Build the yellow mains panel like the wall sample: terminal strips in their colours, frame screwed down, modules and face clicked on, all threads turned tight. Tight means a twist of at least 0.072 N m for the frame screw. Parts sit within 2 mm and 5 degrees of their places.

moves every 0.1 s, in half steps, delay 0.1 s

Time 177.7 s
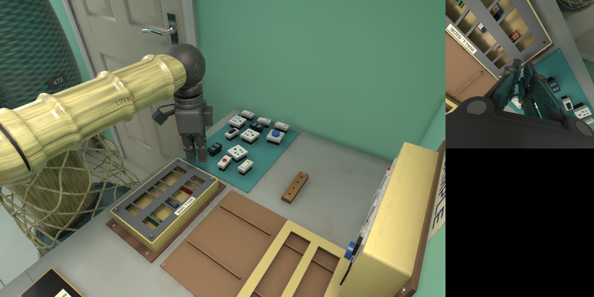C540 R477613381501600500493500600008e404548286

R418510520499412502500e474506481
R449522512501446502500e483510487
R480532505501480502500e493516494
R498522501e504512499
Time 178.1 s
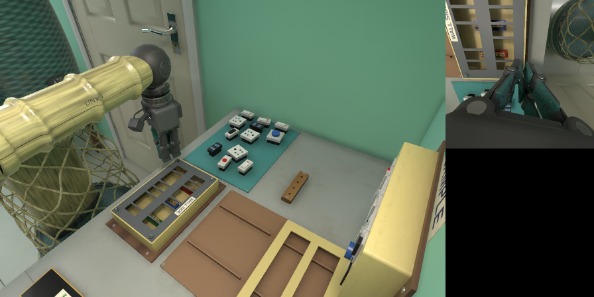C540 R461615385501600500438501578008e399549283

hold
hold
hold
hold
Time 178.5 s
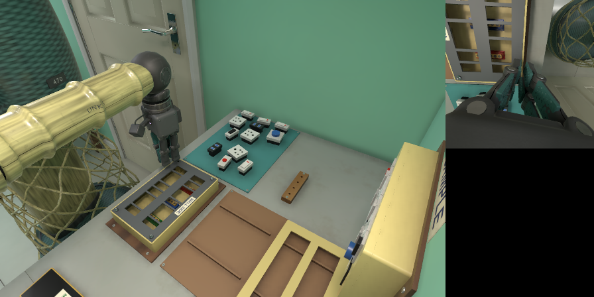C540 R460617386500600500437500578008e399551282

hold
R503502503
R509506506
R509510506
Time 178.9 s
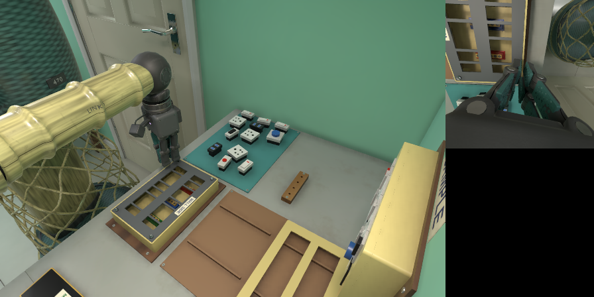C540 R461618386500600500437500578008e399551283

R505512503
R502514501
R500516500
hold
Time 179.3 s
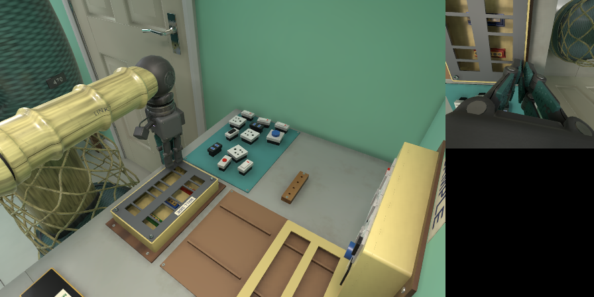C540 R462620386500600500437500578008e400552284

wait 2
R500508500
hold
R500506500
R500504500
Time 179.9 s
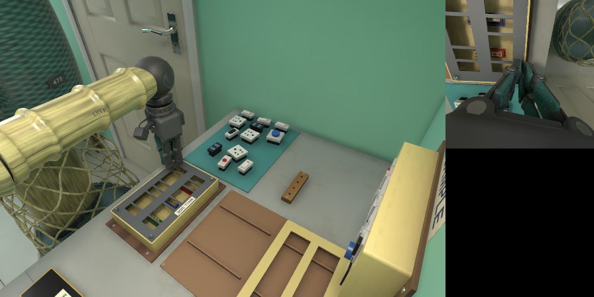C540 R462620386501600501437500578008e400551283

R500502500
hold
R499502502
Re503508503
R497502503
R499502502
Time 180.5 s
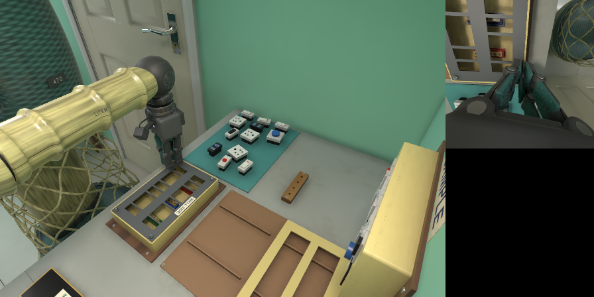C540 R462620387500600500437500578008e400552284

R502500501
hold
R500500500
R498500499
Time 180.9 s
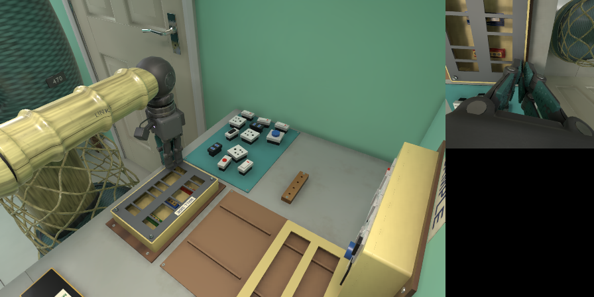C540 R462620387500600500437500578008e401552284

hold
hold
hold
R502504501
R502508501
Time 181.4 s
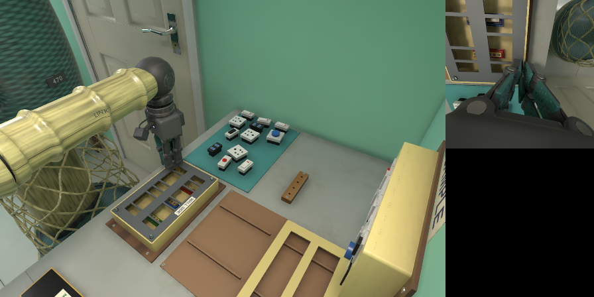C540 R462620386500600500437500578008e400552283

hold
hold
R499504504498526499500e504508501
R498504508498554499500
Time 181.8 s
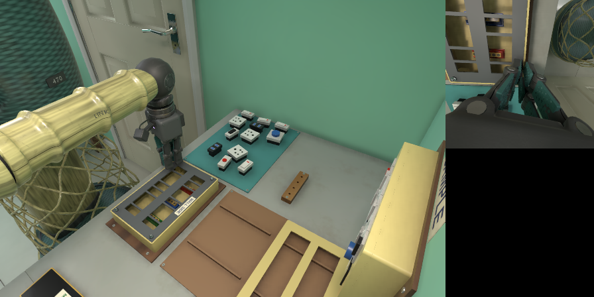C540 R462621386500600500437500578008e400552283

R497504512500576500500e507506504
R498504514500590500500e509508506
R500504515500598500500e512506509
R502504515500600500500e514506510
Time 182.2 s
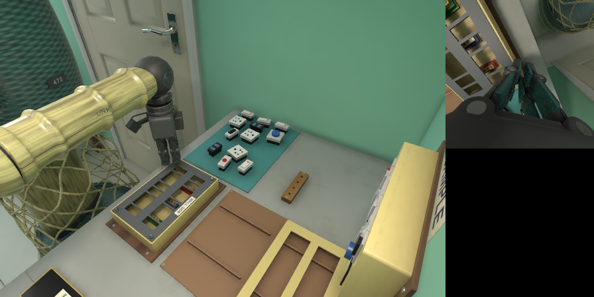C540 R461621389500600500484500599008e402553284

R506504516500602500500e514508510
R509504515501602498500
R511504513501600498500
R512504509500602500500
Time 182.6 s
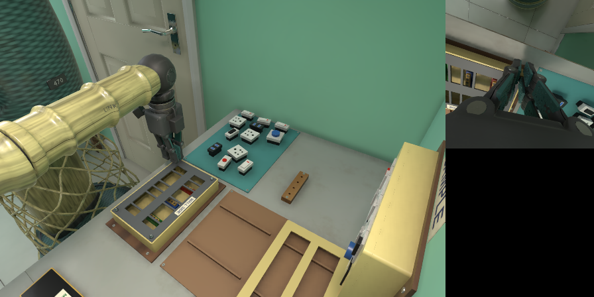C540 R462621392500600500563500578008e405553286

R514504508500604500500
R515504506501604498500
R516504502501604498500
R516504500499606498500
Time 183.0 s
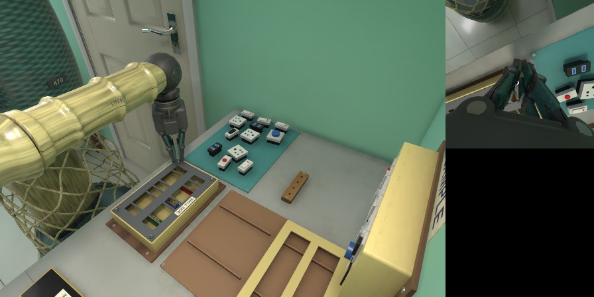C540 R464621394500600500598500522008e407549289

R516504496498608499500
R516504494501610498500
R513504489501610498500
R511504488501610498500
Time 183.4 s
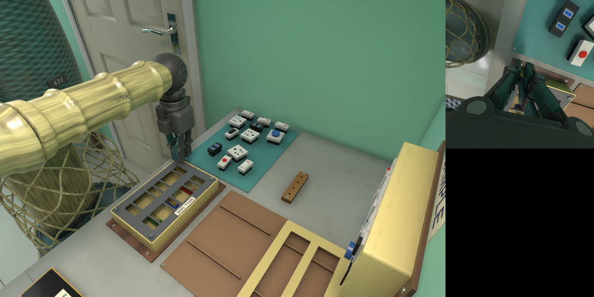C540 R468621393500600500578500437008e409545290

R508504486498610499500
R506504485498610499500
R502504484498608499500
R498504485499608498500e483594479
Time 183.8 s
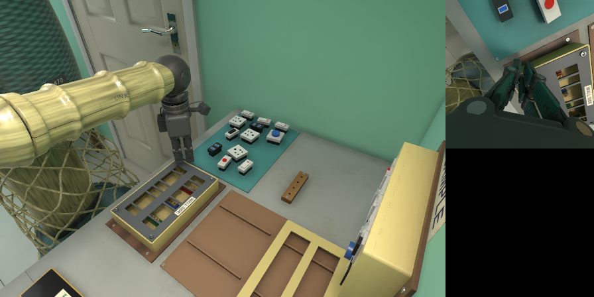C540 R470621390499600500518500402008e408540290

R495504486499604498500e475670475
R491504485501616498500e474634479
R489504485502620499500e477562486
R488504491499610498500e484514490
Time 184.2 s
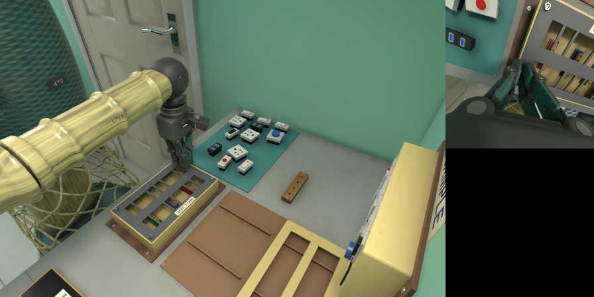C540 R469621387500600500445500417008e404559286

R487504495498606499500e489510493
R488504497500592500500e493510496
R490504499500574500500e491508494
R494504500500546500500
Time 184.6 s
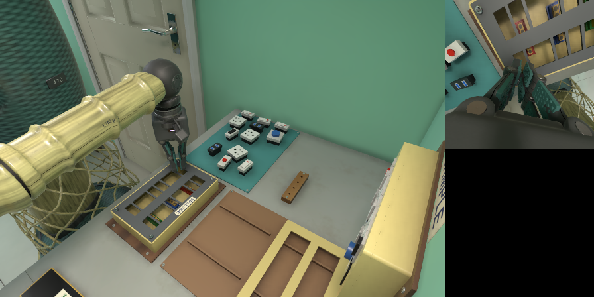C540 R466621385500600500401500484008e401561284

hold
R500504500500504500500
hold
R501504502500500500510
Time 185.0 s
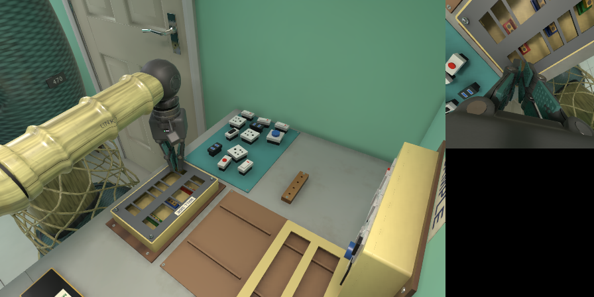C540 R465621385500600500400500498008e400562284

R504504501498482499508
R508502502494458500500e513496507
R511498505494432500500e514492508
R513496507498410499500e511492507
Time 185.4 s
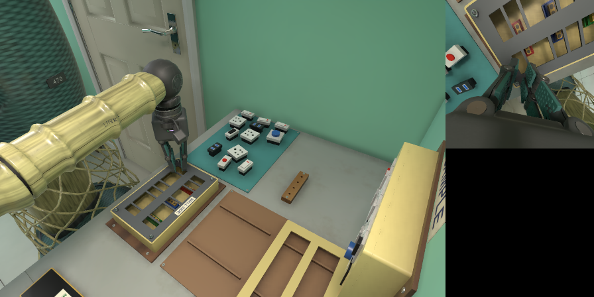C540 R466622385500600499401500484016e401561284

R512496509500398500500e507492504
R510498511500396500500e507490504
R509500513500396500500e507490504
R507500514500396500500e507494504
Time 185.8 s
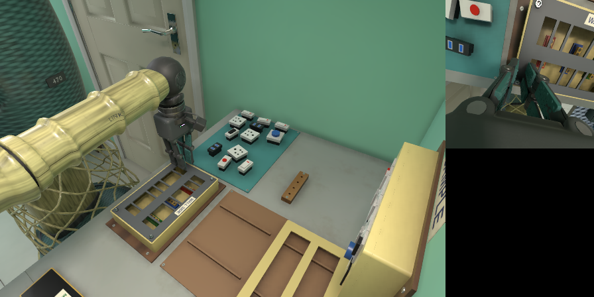C540 R469621387502600499445500417016e403559286

R504500516500396500500e507494504
R502500517500396500500e507496504
R500498516500396500500e509492506
R494500515500396500500e507494506
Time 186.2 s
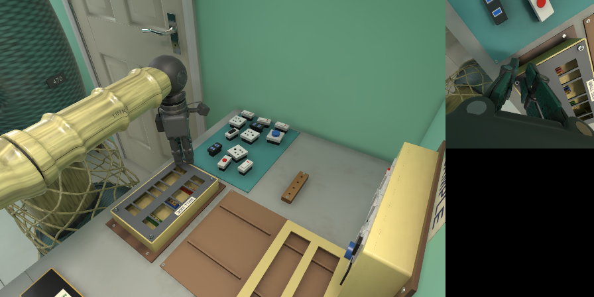C540 R470621390503600501519500402016e405558287

R493498513500396500500e502496501
R489500512500396500500e505498505
R487500509499398502500e503496503
R486500507499396502500e499496498
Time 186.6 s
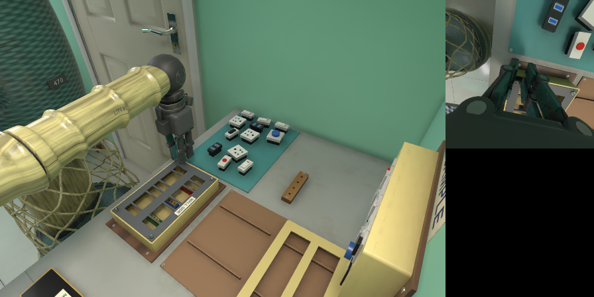C540 R468621393502600502583500444016e406557288

R486498505500396500500e495494495
R483500502500396500500e498496499
R486500498500396500500e493496494
R486500496499396502500e495496495
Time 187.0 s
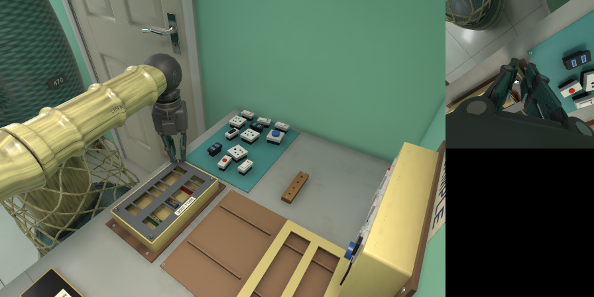C540 R465621394500600502600500508016e406556288

R487498493499398502500e495492497
R486502492499398502500e493496494
R490498489502400501500e488494491
R493502488502400501500e491496494
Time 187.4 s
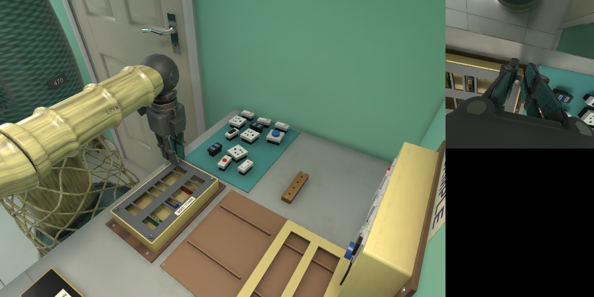C540 R462621392498600501566500575016e405554287

R497500487500400500500e494494492
R499502487500400500500e495496497
R502502486500400500500e495498497
R502502486500404500500e495498497
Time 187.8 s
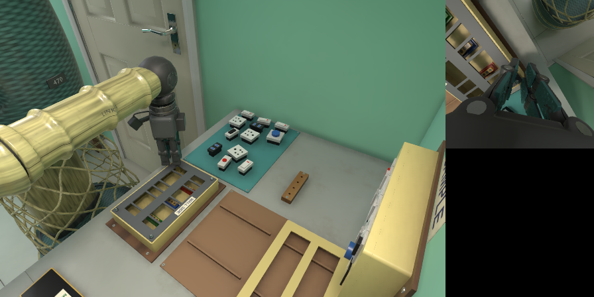C540 R461621389497600500488500599016e403554285

R503500488500420500500e495498497
R504500493500444500484e498498499
R500500500500494500500e502502501
R496500507500542500500e503502503
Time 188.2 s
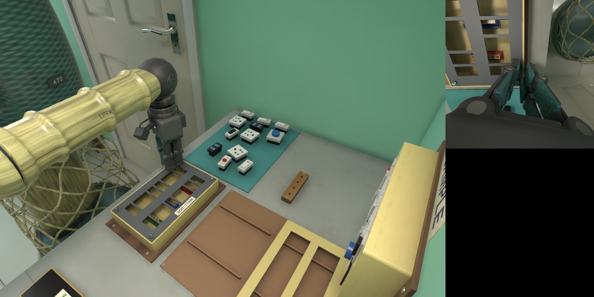C540 R462622387498600499442500581008e402553284

R497500512500576500500e507502504
R496500514500592500500e507504506
R500500515500598500500e509504506
R502500515500600500500
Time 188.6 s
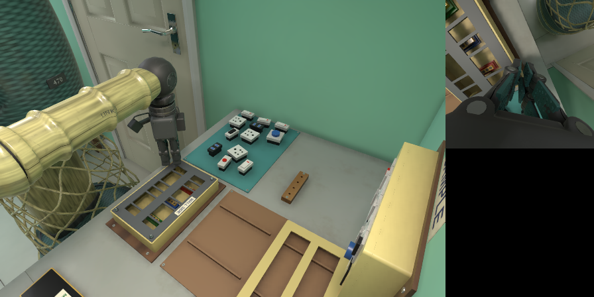C540 R461622389497600500495500600008e403554285

R504500516500600500500
R507500514500600500500
R509500513499600498500
R512500509499602498500
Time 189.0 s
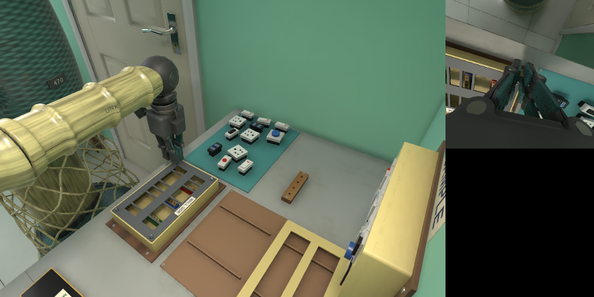C540 R462622392498600502565500576008e405551286

R514500508500602500500
R515500506500602500500
R516500502501604498500
R516500500501604498500
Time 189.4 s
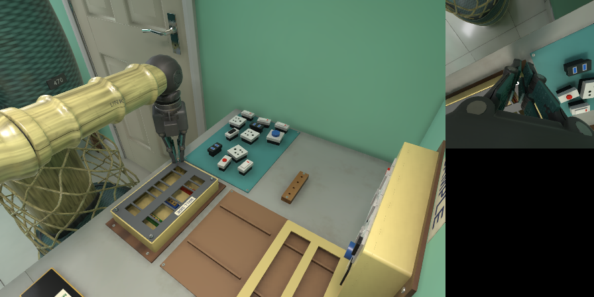C540 R465622394499600503600501510008e407547288

R516500496499604498500
R514500493499604498500
R513500491498604499500
R511498490498604499500
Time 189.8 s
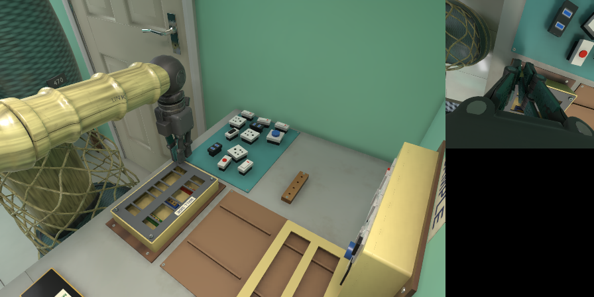C540 R468622393501600502578500437008e407542289

R509498488499604498500e491592485
R505498487499604498500e483650479
R505498483501616498500e483618485
R500498484502618499500e483548487
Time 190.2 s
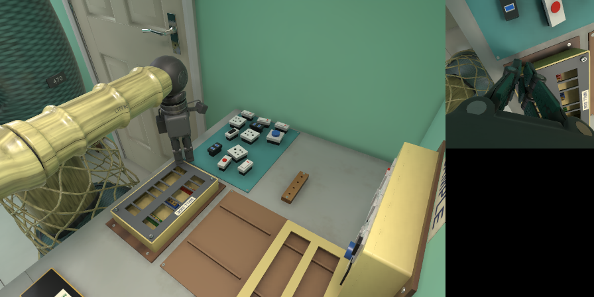C540 R469622390502600500515499401008e406553288

R498498485501608498500e486512490
R495498486498604499500e491508494
R493498488498604499500e495504497
R490498491498604499500e495506497
